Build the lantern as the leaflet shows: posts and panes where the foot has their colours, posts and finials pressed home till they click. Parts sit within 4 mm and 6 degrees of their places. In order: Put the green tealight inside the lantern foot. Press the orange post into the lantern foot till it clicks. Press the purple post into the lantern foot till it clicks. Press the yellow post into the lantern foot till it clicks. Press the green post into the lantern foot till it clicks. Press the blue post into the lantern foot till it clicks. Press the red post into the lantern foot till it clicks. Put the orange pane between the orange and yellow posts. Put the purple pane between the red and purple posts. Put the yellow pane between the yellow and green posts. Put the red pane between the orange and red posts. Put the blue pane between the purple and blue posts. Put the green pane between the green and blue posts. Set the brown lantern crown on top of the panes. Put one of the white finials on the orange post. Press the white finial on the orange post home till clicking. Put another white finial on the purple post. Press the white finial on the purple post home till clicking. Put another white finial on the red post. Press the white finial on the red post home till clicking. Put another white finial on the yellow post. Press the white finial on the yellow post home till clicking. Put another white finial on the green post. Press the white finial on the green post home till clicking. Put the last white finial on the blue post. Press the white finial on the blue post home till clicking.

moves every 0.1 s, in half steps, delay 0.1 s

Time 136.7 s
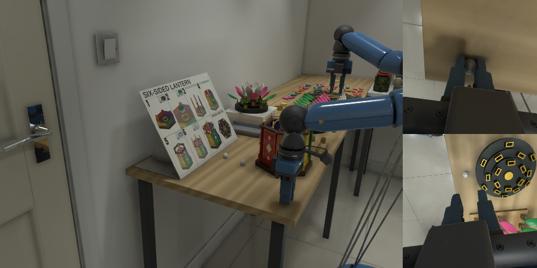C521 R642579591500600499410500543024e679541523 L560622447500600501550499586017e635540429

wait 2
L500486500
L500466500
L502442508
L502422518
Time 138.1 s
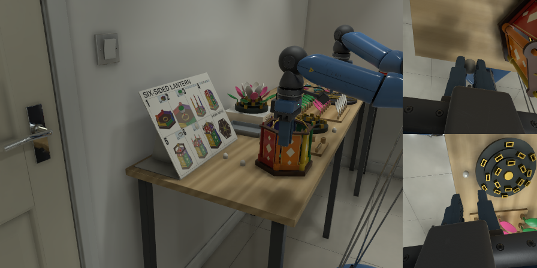C521 R641579591500600499410500543024e679541523 L561585473500600500550500586017e626541430

L503464577
L503480565
L500496543
L500508520
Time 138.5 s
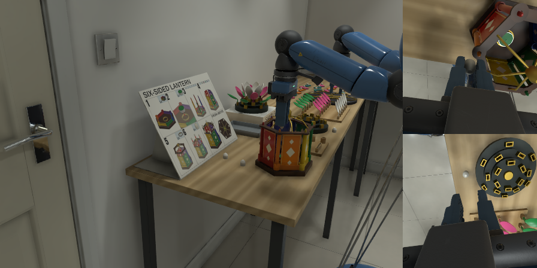C521 R642579591500600499410500543024e679541523 L562579488500600500550500586017e619540435

hold
L500502500
hold
hold
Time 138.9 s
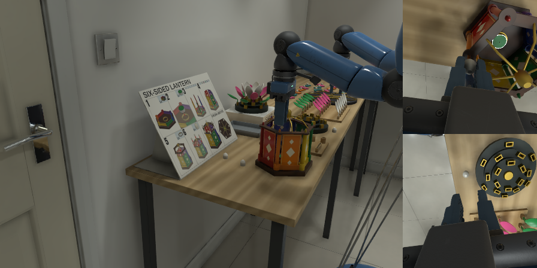C521 R642579591500600499410500543024e679541523 L562580490500600501550500586017e618540436

L498510500
L498518498498500500500
L500520498
L500516500
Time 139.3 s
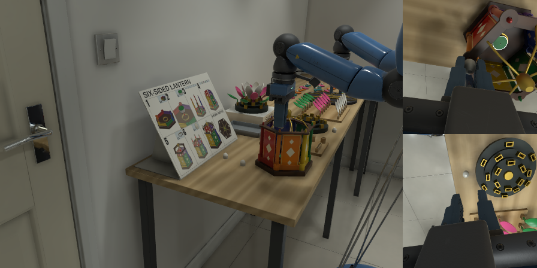C521 R642579591500600499410500543024e679541523 L562582490500600500550500586017e618540436

L500516500
L500514500
hold
hold
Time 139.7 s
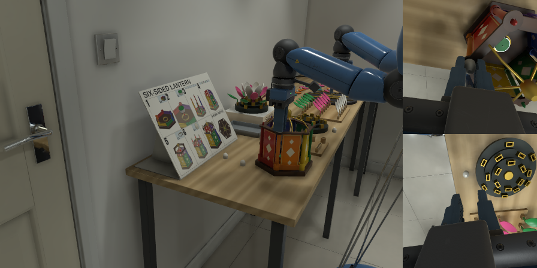C521 R642579591500600499410500543024e679541523 L562586490500600500550500586017e619540436

L498504500500500500510
hold
hold
hold
L500496500
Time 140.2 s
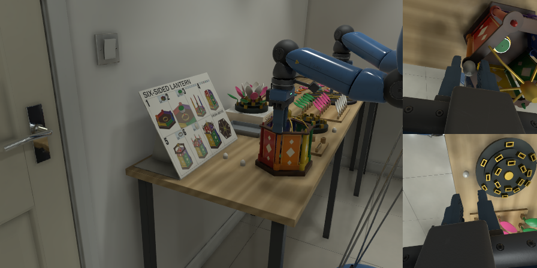C521 R642579591500600499410500543024e679541523 L562586490500600500550500586027e619540436

L502476500
L502460500
L502470500
L500488500
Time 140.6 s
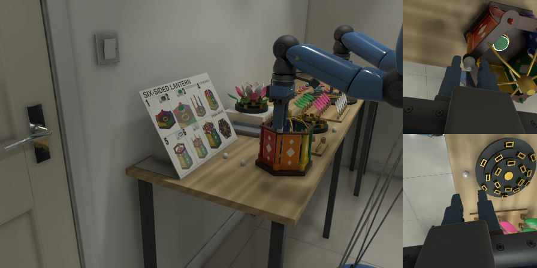C521 R642579591500600499410500543024e679541523 L562582490500600500550500586027e618540436

hold
hold
L500500500500500500473
hold
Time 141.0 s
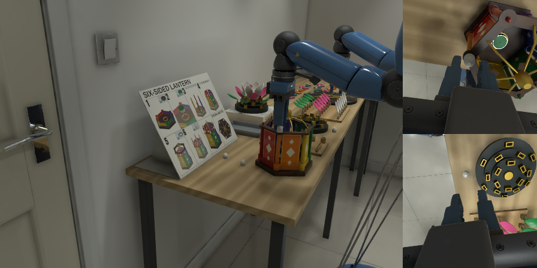C521 R641579591500600499410500543024e679541523 L562580490500600500550500586027e618540437

hold
hold
hold
hold
hold
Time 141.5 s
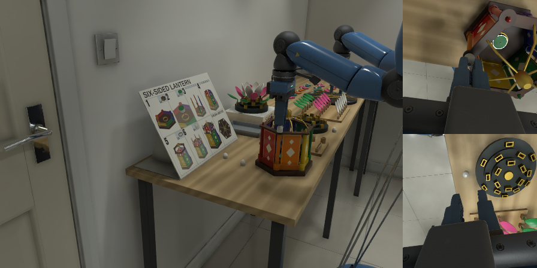C521 R642579591500600499410500543024e679541523 L562580490500600500550500586001e618540437

hold
L502502498
L502510498
L500518500
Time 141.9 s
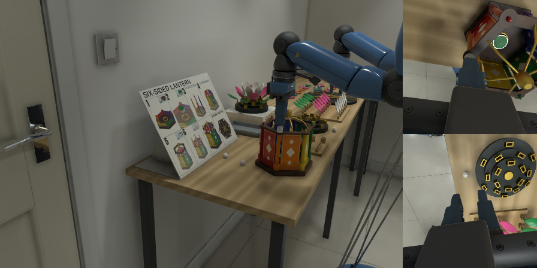C521 R642579591500600499410500543024e679541523 L562581490500600500550500586000e618540437

L500522500
L500526500
L502530498
L502532498
